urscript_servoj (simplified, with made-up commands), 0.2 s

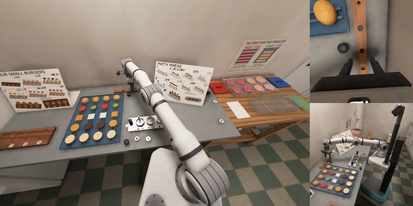R joints -44 75 24 0 81 -66, 613 534 54, 1 0 -100, 94 35 1, 54. Torso joints 540. Base. Head 15 52. Camera -3 169 684, 60 16 -78, 25 -97 0
servoj([-0.7692, 1.3067, 0.4202, -0.0026, 1.4093, -1.1591])
rq_move(131)
set_torso([0.540])
set_base([0.000, 0.000, 0.0000])
set_head([0.2532, 0.8989])

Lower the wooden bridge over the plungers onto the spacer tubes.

servoj([-0.7691, 1.3065, 0.4213, -0.0021, 1.4082, -1.1567])
